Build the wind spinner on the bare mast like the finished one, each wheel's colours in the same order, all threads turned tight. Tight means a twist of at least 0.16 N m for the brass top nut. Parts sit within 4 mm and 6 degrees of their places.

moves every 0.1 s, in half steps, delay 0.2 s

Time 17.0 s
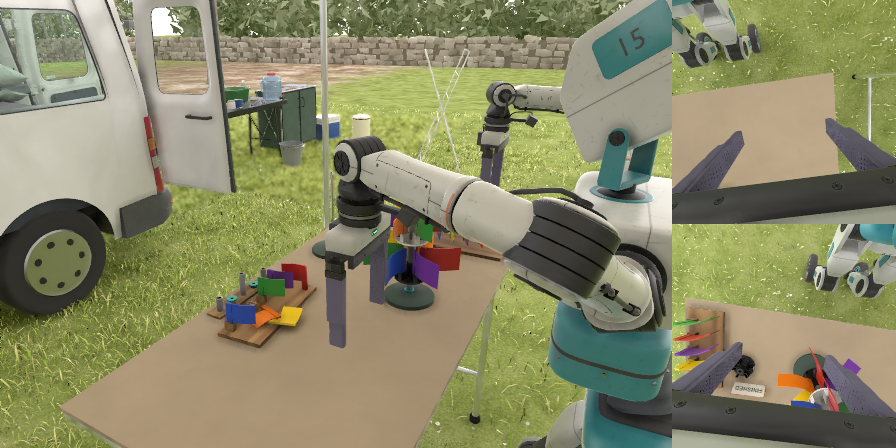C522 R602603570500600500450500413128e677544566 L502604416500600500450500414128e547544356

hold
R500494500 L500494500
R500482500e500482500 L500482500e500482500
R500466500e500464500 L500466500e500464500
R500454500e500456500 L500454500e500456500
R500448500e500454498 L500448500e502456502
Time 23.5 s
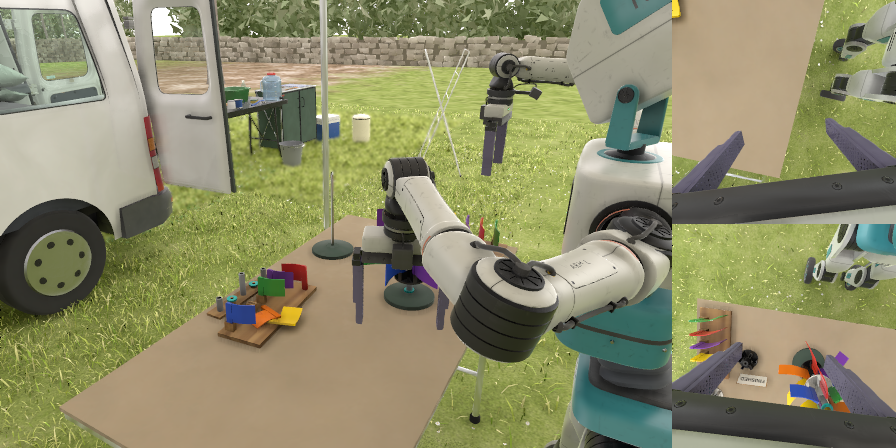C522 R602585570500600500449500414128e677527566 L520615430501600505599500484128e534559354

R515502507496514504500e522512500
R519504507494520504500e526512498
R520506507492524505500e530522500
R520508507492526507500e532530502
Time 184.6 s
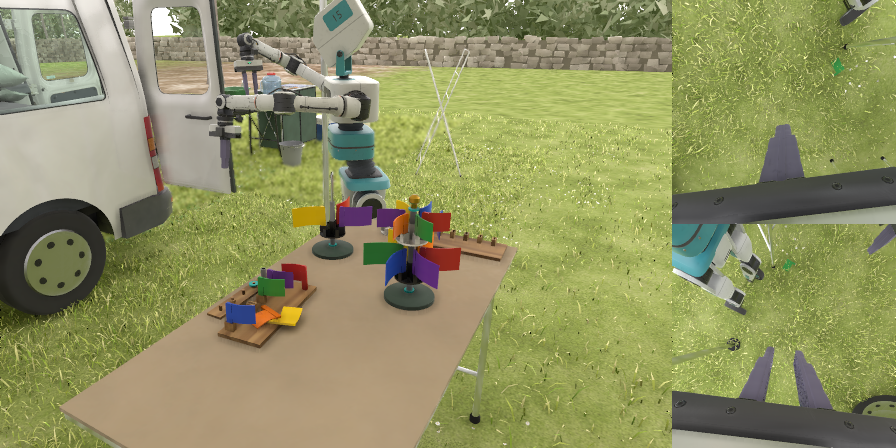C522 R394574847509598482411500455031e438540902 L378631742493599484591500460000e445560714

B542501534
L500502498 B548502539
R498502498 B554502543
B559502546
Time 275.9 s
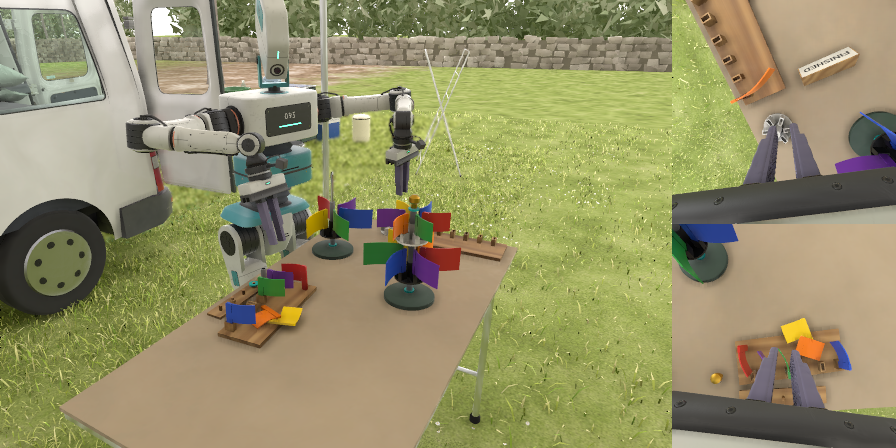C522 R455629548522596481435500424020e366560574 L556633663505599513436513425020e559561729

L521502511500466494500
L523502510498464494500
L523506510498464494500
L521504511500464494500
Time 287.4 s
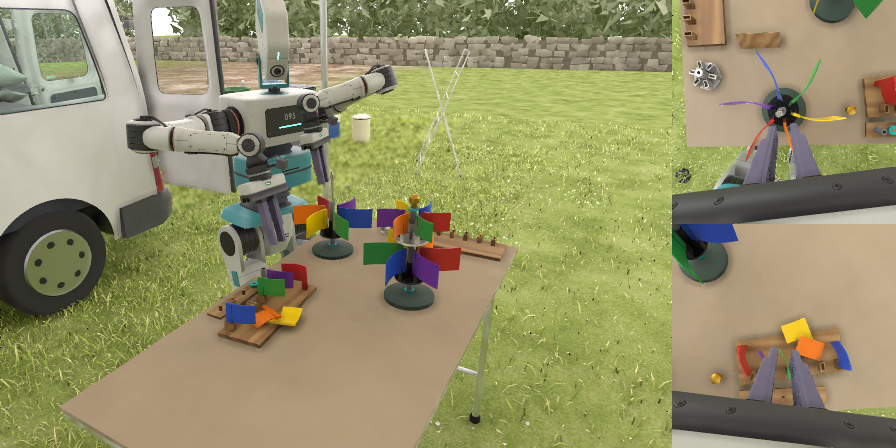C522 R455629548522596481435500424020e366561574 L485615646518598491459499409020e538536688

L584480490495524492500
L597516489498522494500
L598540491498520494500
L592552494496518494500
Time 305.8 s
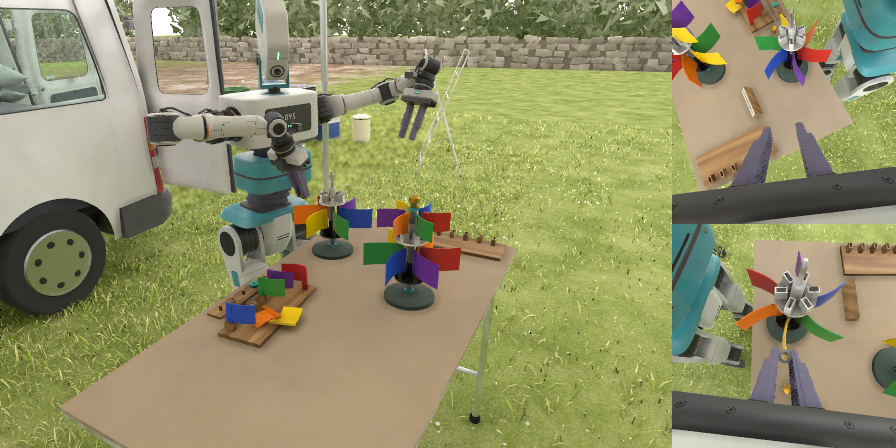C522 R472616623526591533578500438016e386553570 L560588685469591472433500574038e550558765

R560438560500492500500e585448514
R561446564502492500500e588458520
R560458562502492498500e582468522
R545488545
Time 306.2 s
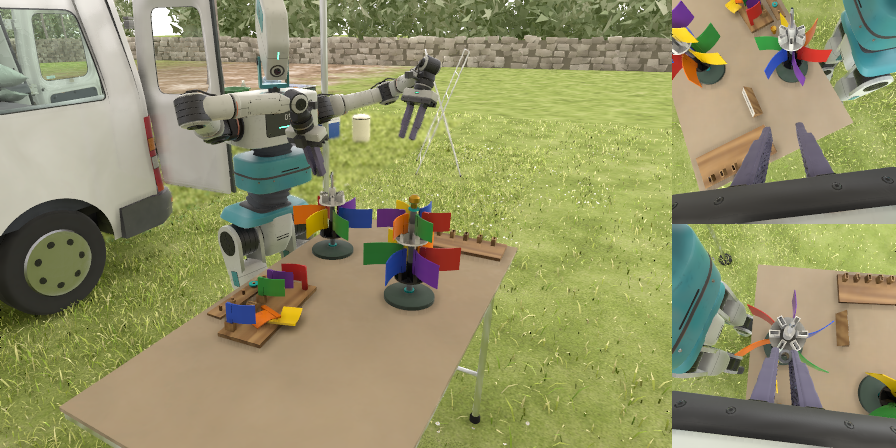C522 R485603637523591534582501443016e406542573 L560588685469591472433500574038e550558765

R526518526500498498500
R511520511
R502506502502498500500
hold
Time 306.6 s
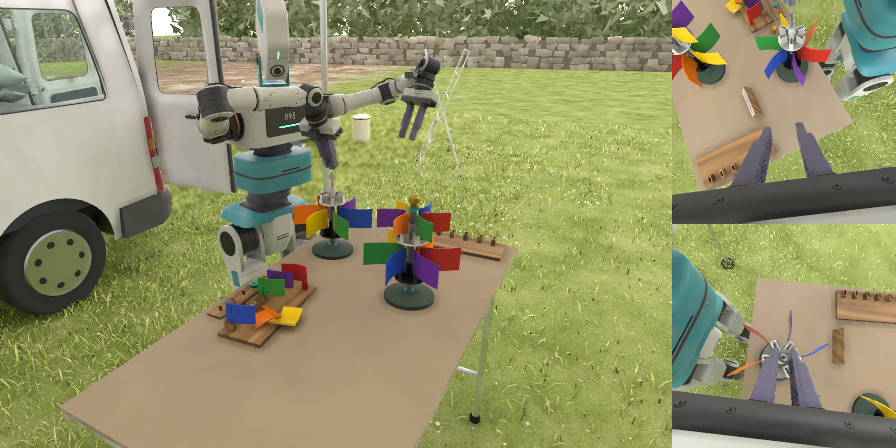C522 R492603644523591535584500445016e416540576 L560588685468591472433500574038e550558765

R500500500500500500500
hold
hold
hold
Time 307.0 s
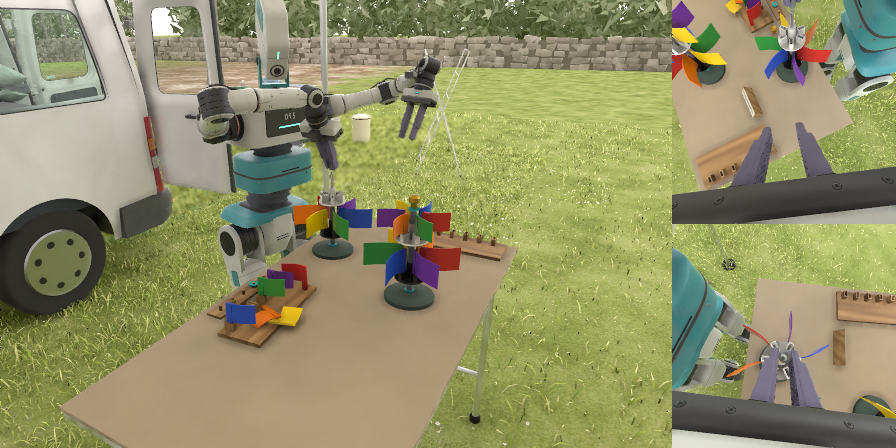C522 R492603644523591536584500445016e416541575 L560588685468591472433500574038e550558765

R500504500
R500508500
R500510500
R500510498
R500510498
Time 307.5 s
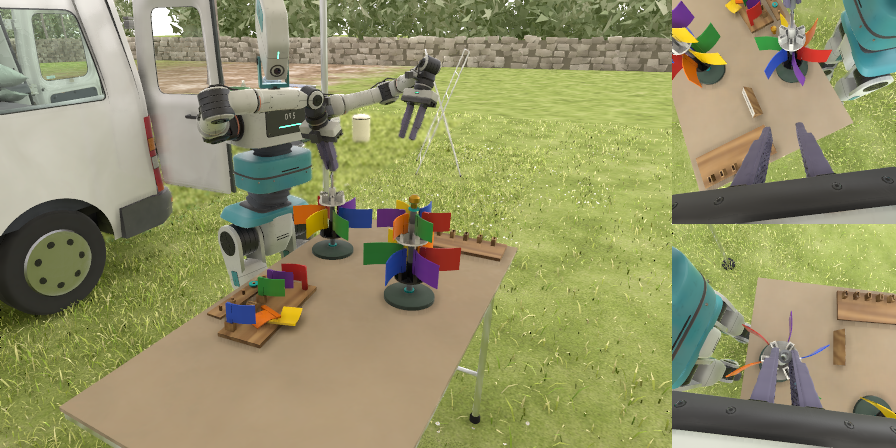C522 R492604644523591536584500445016e416541575 L560588685468591472433500574038e550558765

R500510500
R500512500
R500512500
R500510500
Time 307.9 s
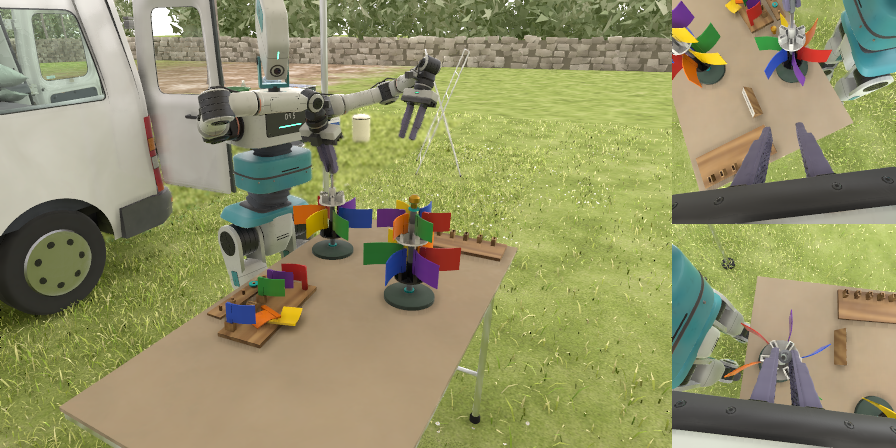C522 R492607644523591536584500446016e417542575 L560588685468591472433500574038e550558765

R500508500
R500506500
hold
hold
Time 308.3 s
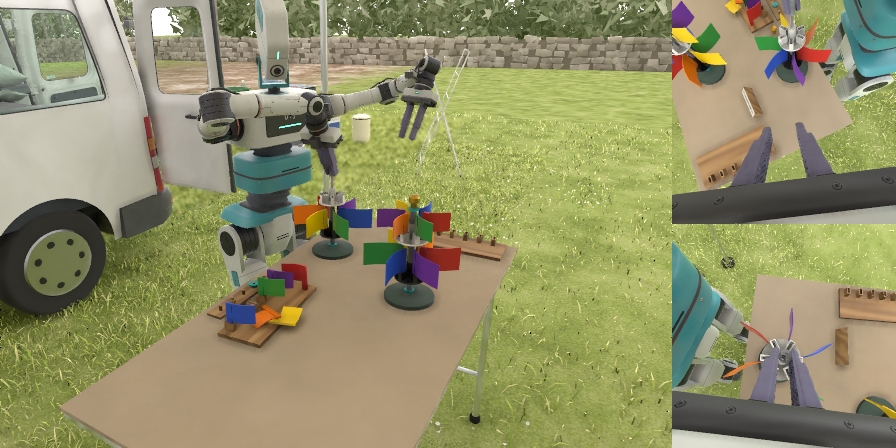C522 R492609644523591535584500446016e417543575 L560588685468591472433500574038e550558765

R500520500
R500542500
R500548500
R500542500
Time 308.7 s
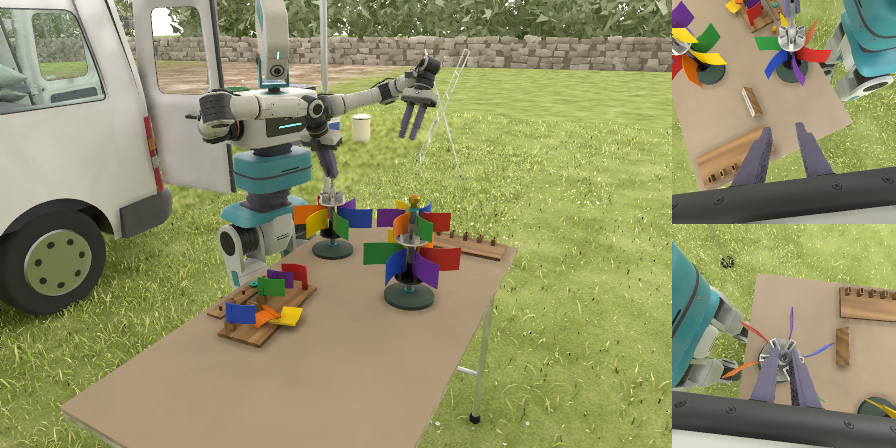C522 R492612644523591535584500445016e417544574 L560588685468591472433500574038e550558765

R500526500
hold
hold
hold
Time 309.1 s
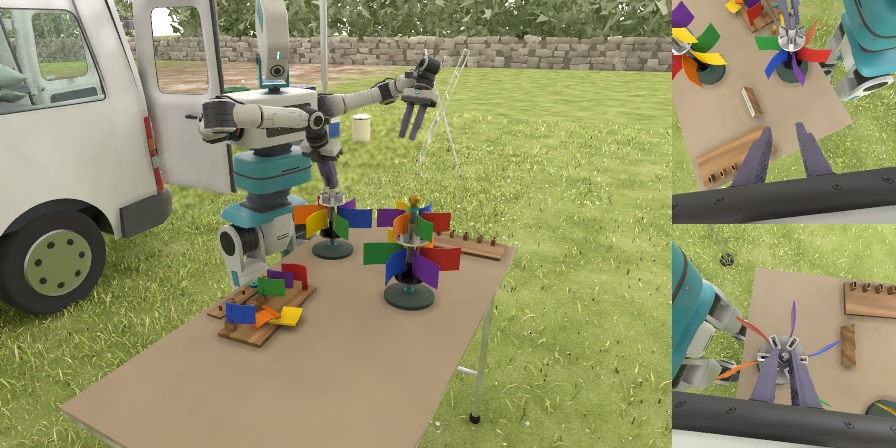C522 R492619644523591536584500445016e418548574 L560588685468591472433500574038e550558765

R500498500500500500515
hold
R500500500
hold
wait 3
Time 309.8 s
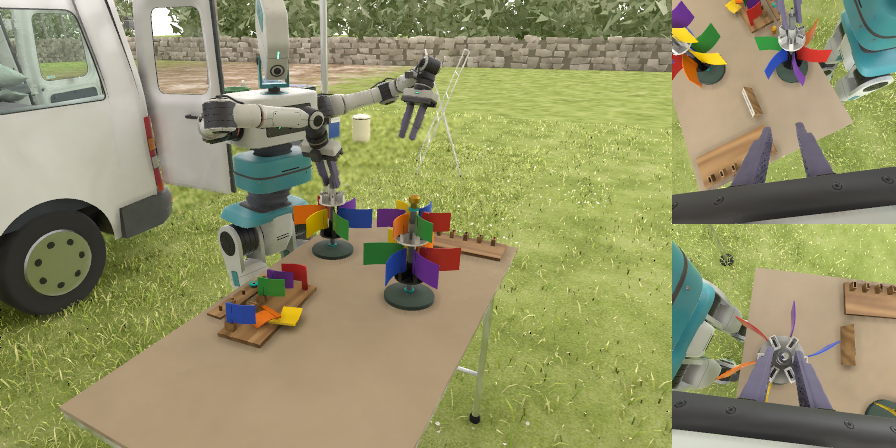C522 R492619644523591536584500445031e418548574 L560588685468591472433500574038e550558765

hold
R487486481500500500511e476492496
R473476458e449494489
R454480439500494500500e423508481
R441492426500486500500e413520482
R435510422500482500500
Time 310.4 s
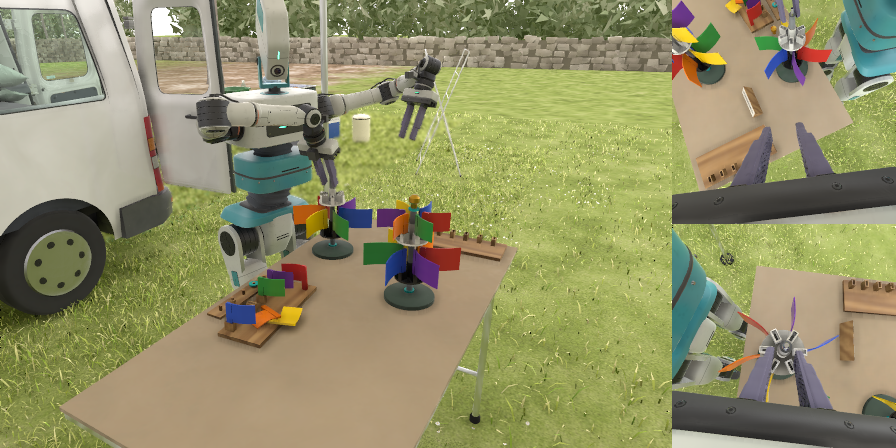C522 R488616638523591536584500446031e408548571 L560588685468591472433500574038e550558765

R431528423500478502500
R429540427500474502500
R431546429498472500500
R433550430498472500500
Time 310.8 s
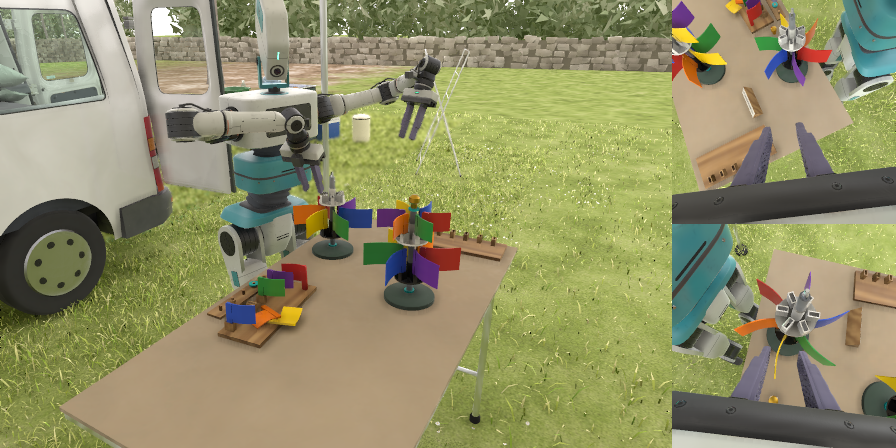C522 R473619621518590539591500459042e389556569 L560588685468591472433500574038e550558765

R433554432498472502500
R433558434498472502500e458522507
R433558434498472502500e464516508
R433560434498472500500e472518508
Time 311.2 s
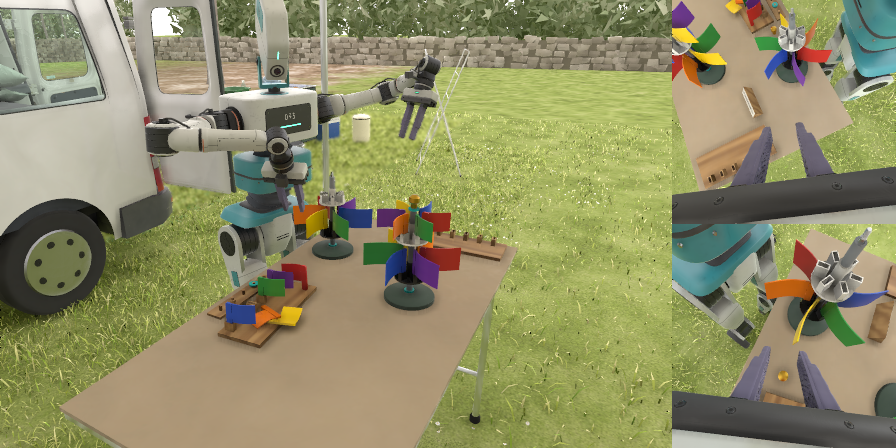C522 R460629607510590542597500477042e379562570 L560588685468591472433500574038e550558765

R435560436500472500500e476520508
R438562438498472500500
R440566438498472500500
R442572442498474502500
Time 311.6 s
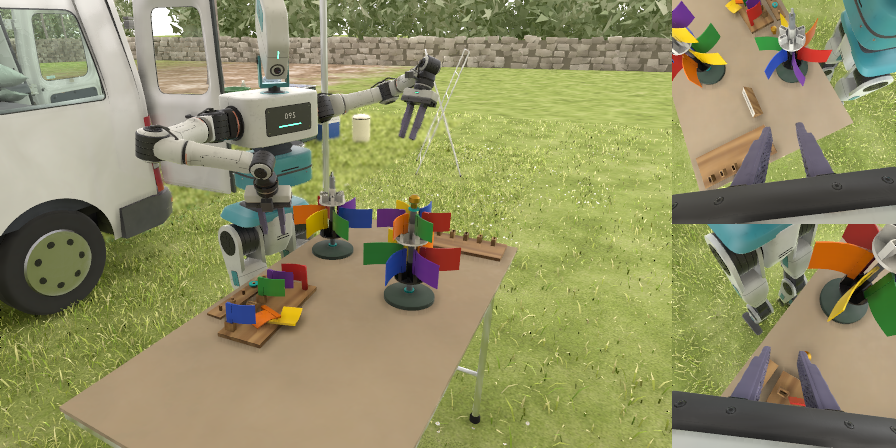C522 R444644591500590543600500501042e370568572 L560588685468591472433500574038e550558765

R450576449498478500500
R468568468498486500500
R485554483498492500500
R495530492
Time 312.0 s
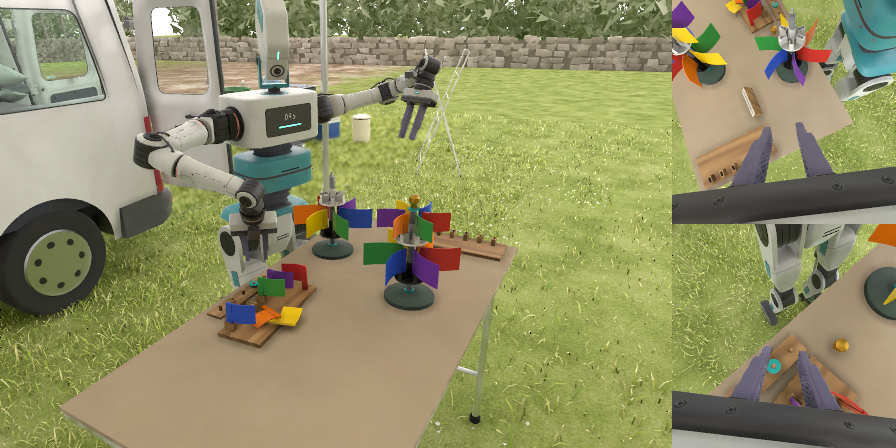C522 R432660579492590542598500518042e370572572 L560588685468591472433500574038e550558765

hold
hold
hold
R500520500
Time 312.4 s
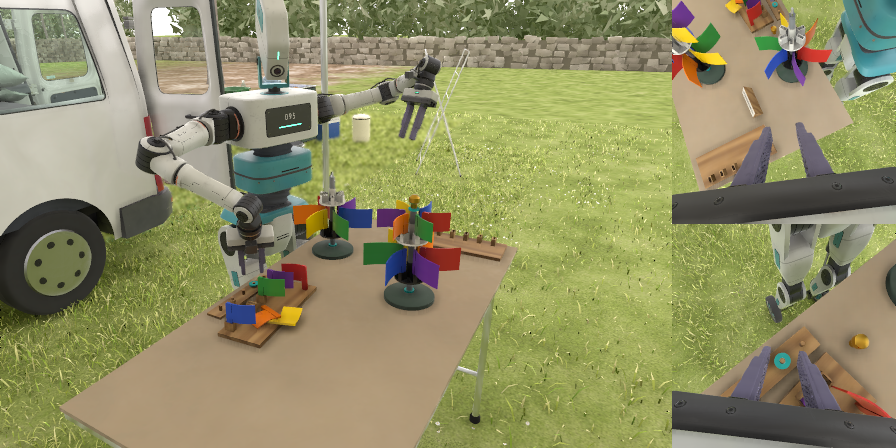C522 R430665578491591541598500521042e371573572 L560588685468591472433500574038e550558765

R500542500
R500548502e520512495
R500544500
R500524500
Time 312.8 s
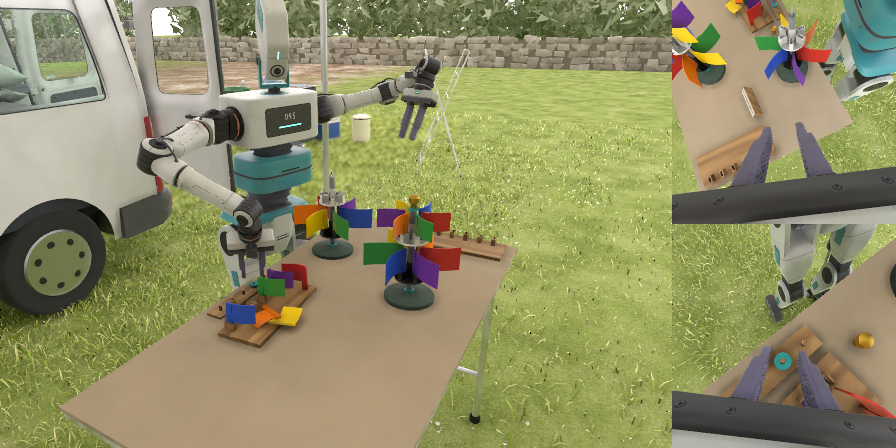C522 R430671578491591541598500521042e374576571 L560588685468591472433500574038e550558765

R500508500
hold
R500500500
R500500500500500500460
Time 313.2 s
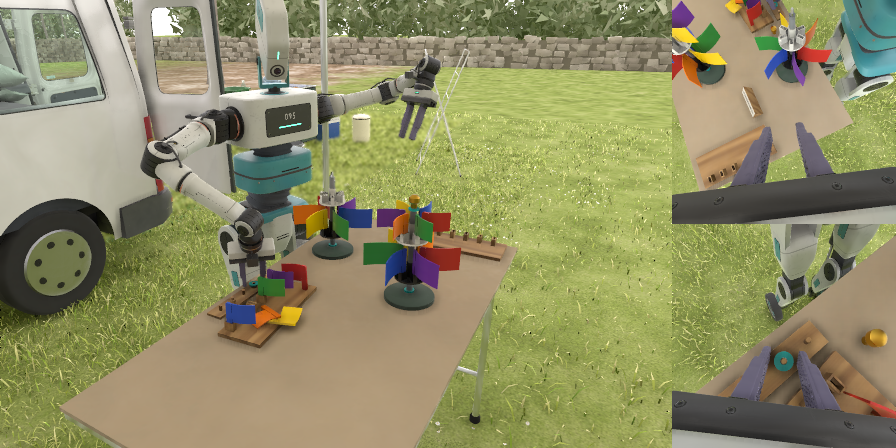C522 R430676578491591541598500521042e375577571 L560588685468591472433500574038e550558765

R500500500500500500460
R500500500500500500460
hold
R500500500500500500460
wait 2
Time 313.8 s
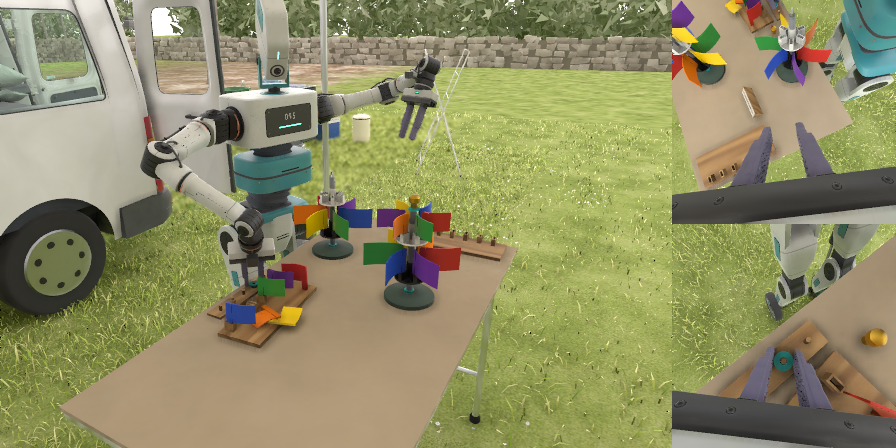C522 R431676578491591541598500521029e375577571 L560588685468591472433500574038e550558765

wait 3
R500474500
R504448504
R515430517500498500500
R526418530
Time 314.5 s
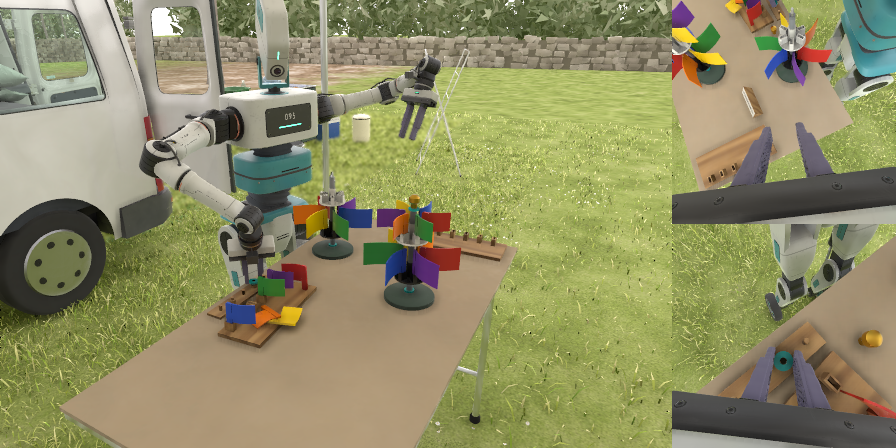C522 R431670578492591541598500521029e373575571 L560588685468591472433500574038e550558765

R537418542502496502500
R543424549502494502500e525476490
R548428555502492500500e532474492
R550432557502494500500e537478489
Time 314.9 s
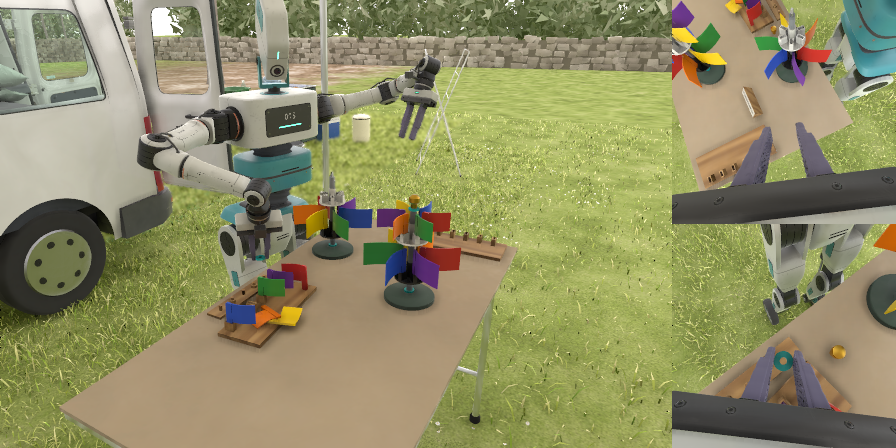C522 R437655586490591541597500523029e373571571 L560588685468591472433500574038e550558765

R552436559502494500500e549480491
R554438560502494500500e551478490
R554438560500494500500e560474494
R556440560500494500500
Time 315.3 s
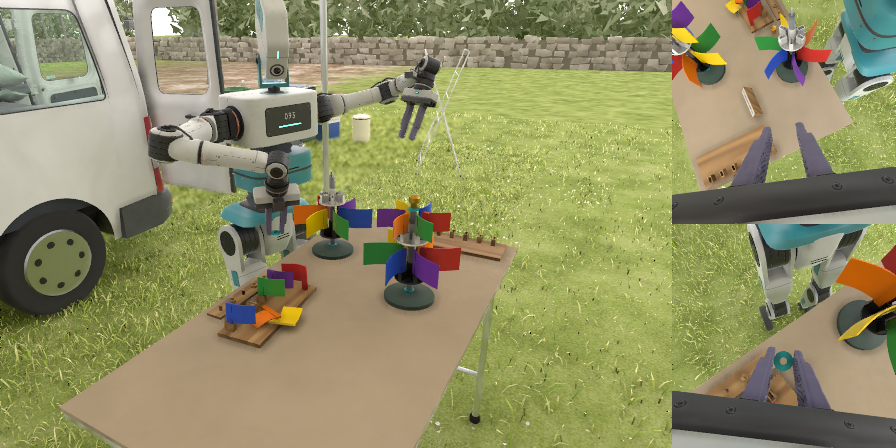C522 R450638600488591540596500529029e384565569 L560588685468591472433499574038e550558765

R554442562502492500500
R556440560502492500500
R556442560502494500500
R556442560502494498500e571466513
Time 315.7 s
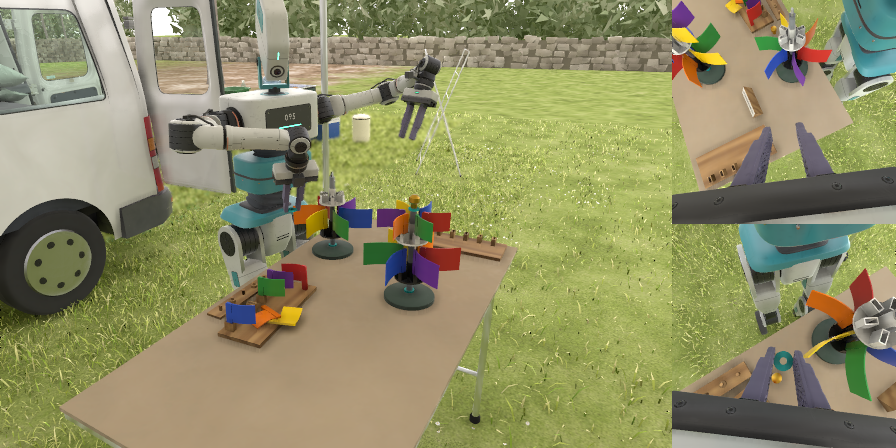C522 R462624613485591539594501534029e400558568 L560588685468591472433500574038e550558765

R554442560500494498500e571462519
R556442562500494498500e576466525
R557446564502494500500e574470529
R559448564502494500500
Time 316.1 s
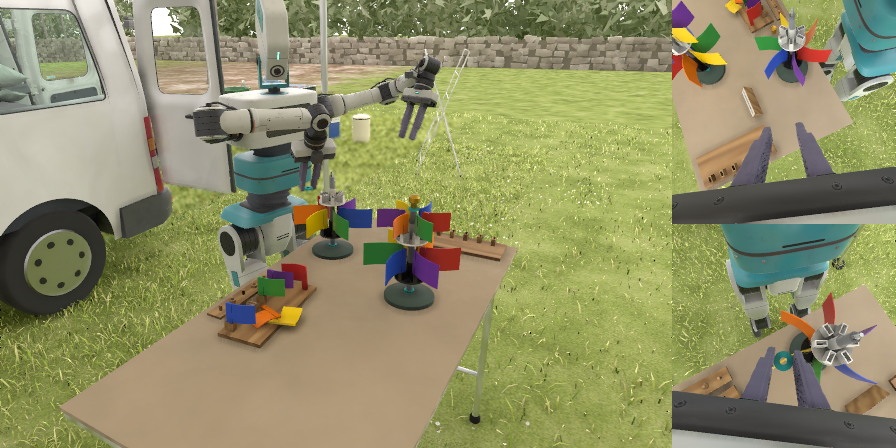C522 R475611627483591538592500539029e417550573 L560588685469591472433500574038e550558765

R559456566500492500500
R557466564500492498500
R543496545
R524522524502498498500
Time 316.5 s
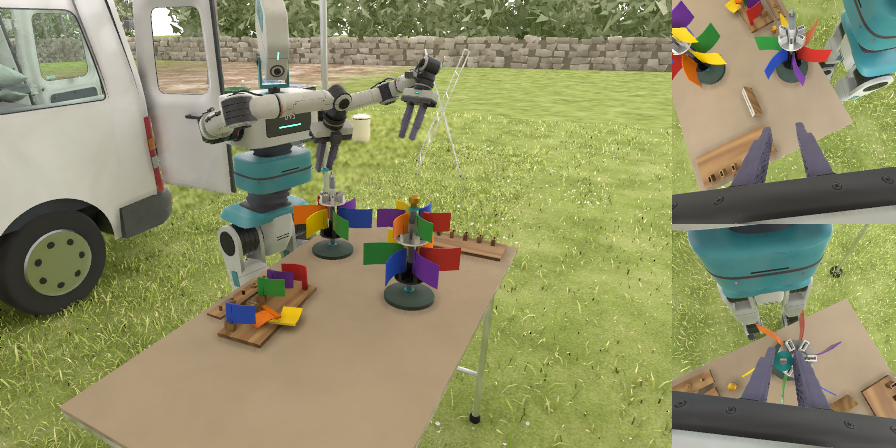C522 R488602642481591537590501544029e434545582 L560588685469591472433500574038e550558765

R509522509
R502508502500500500500
hold
hold
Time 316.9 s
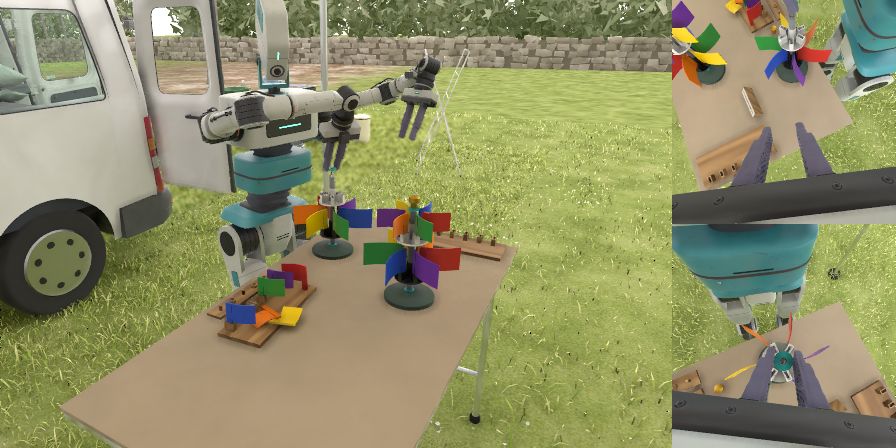C522 R491605645481591538589500545029e438547584 L560588685468591472433500574038e550558765

hold
R500504500
R500508500
R500510500
R500510500
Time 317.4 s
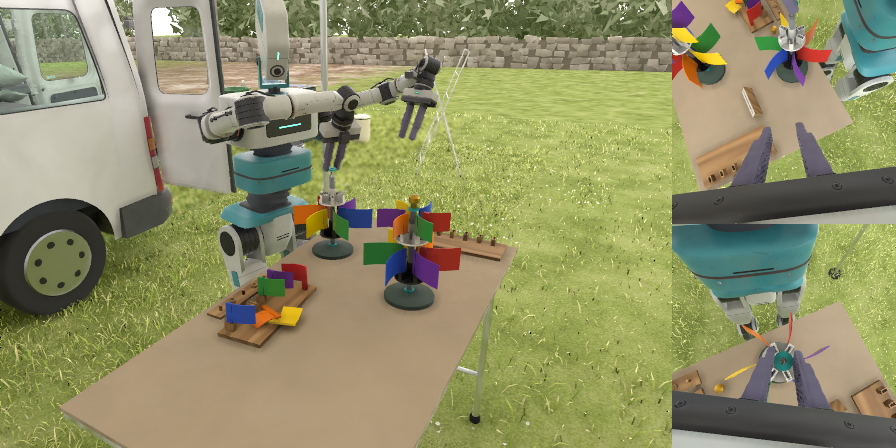C522 R491605645481591538589500545029e438547584 L560588685468591472433500574038e550558765

R500510500e500498500
R500510500
R500510500
R500510500
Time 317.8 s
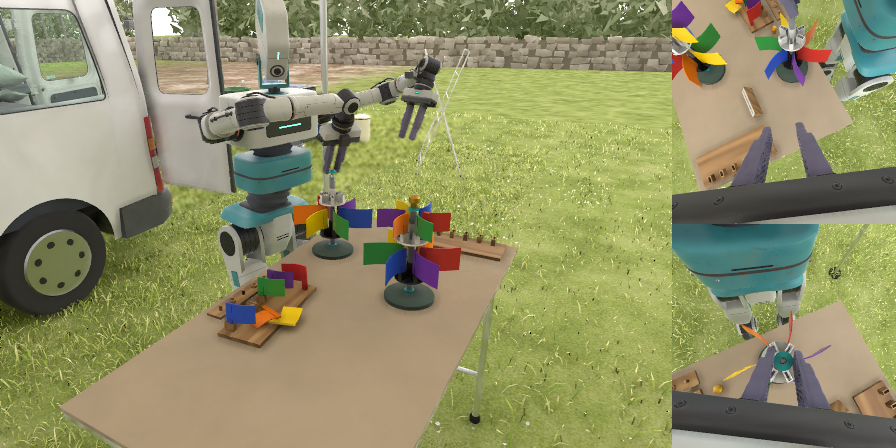C522 R491607645481591538589500545029e438547583 L560588685468591472433500574038e550558765

R500510500
R500508500
hold
R502504500
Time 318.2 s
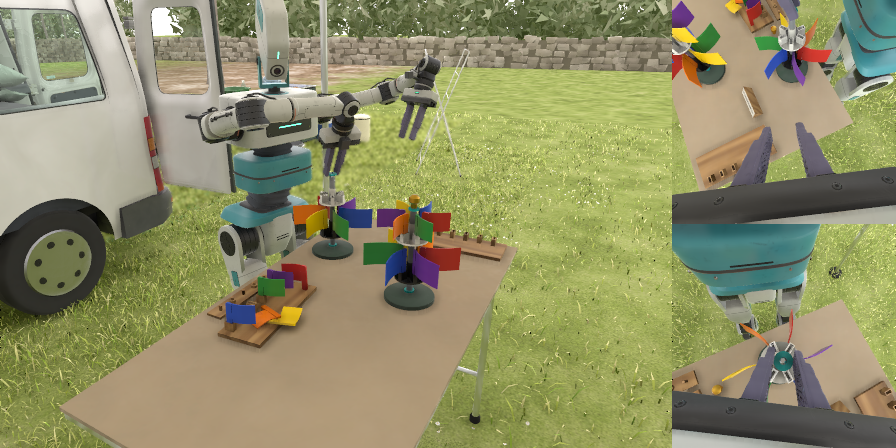C522 R491609645481591538589500545029e438548583 L560588685468591472433500574038e550558765

hold
hold
R500502502
hold
R502502500
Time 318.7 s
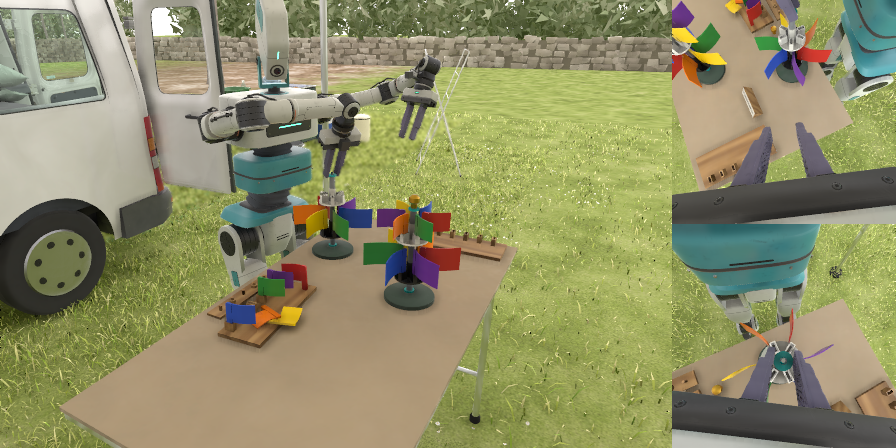C522 R491610645480591538589500545029e439549583 L560588685468591472433500574038e550558765

hold
hold
hold
R500500502500500500514
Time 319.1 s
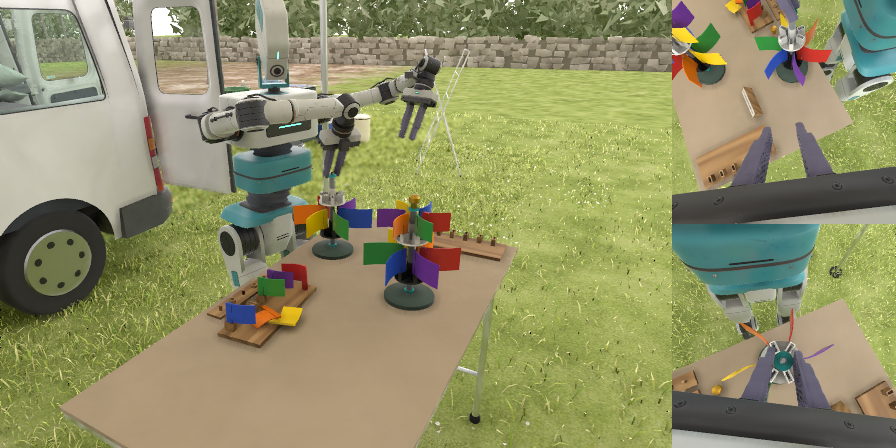C522 R491610645480591537589501545029e439549583 L560588685468591472433500574038e550558765

hold
hold
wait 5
R511488479
R519476457500502500500
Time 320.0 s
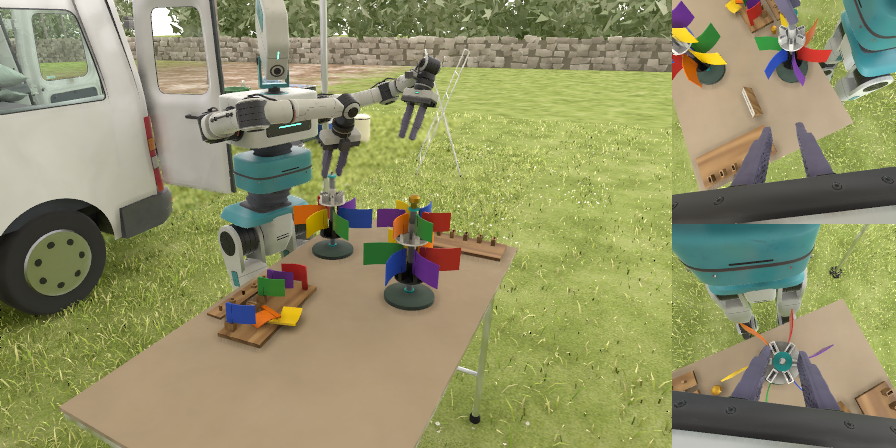C522 R491610645481591538589500545043e439549583 L560588685468591472433500574038e550558765

R515472433500512500500
R506478413498522500500
R492490412496528500500e444492472
R479504421494534500500e436492470
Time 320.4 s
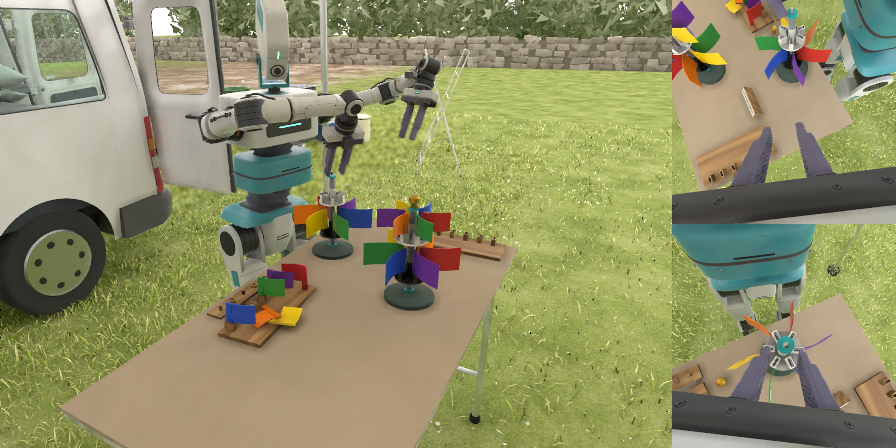C522 R494606636482591538591501542043e437548582 L560588685468591472433500574038e550558765

R473510432494536500500e432498471
R472514436494536500500e434502474
R470516438496534500500e432502479
R468518440496534500500e435502482
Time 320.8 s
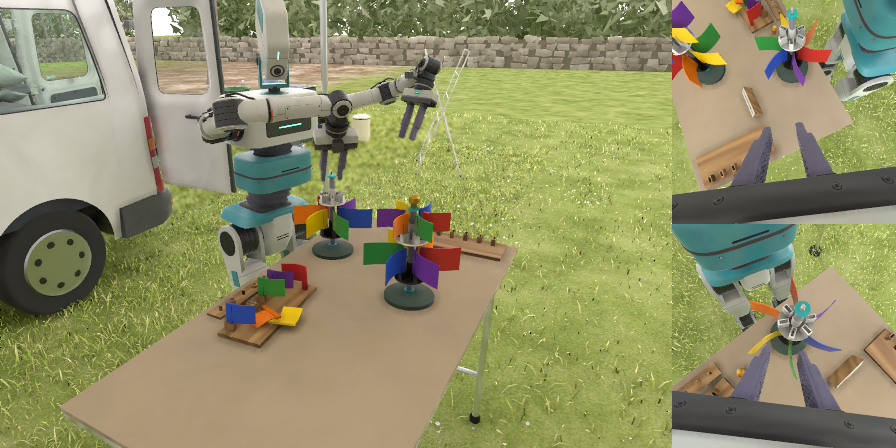C522 R489606617493592539599502514043e419547574 L560588685468591472433500574038e550558765

R466518444494536502500e435508484
R466518444494536502500e437508488
R466520444496534500500e435506492
R464520444496534500500e437510494
